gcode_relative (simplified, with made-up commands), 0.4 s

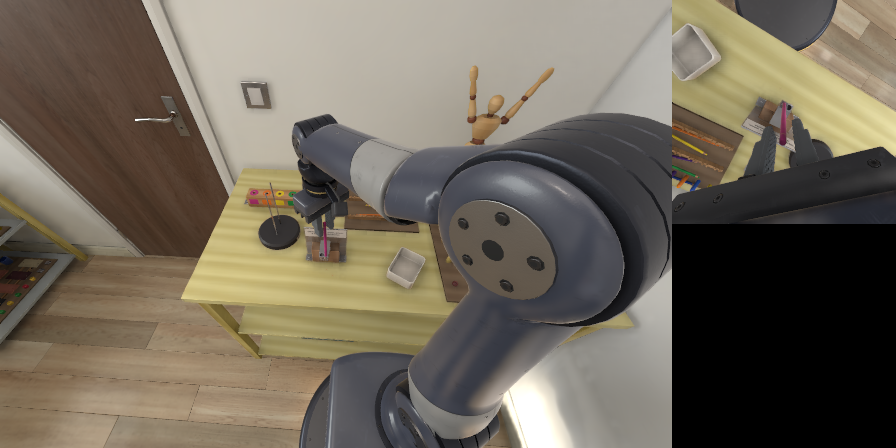R 385 212 211, -1 -1 -100, -72 69 0, 23. Base. Head 4 50. Camera 17 159 662, 64 4 -76, 7 -100 0

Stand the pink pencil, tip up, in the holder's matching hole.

G91 G1 X1.3 Y2.8 Z-20.2 A-15.5 B13.2 C19.2 S22.5
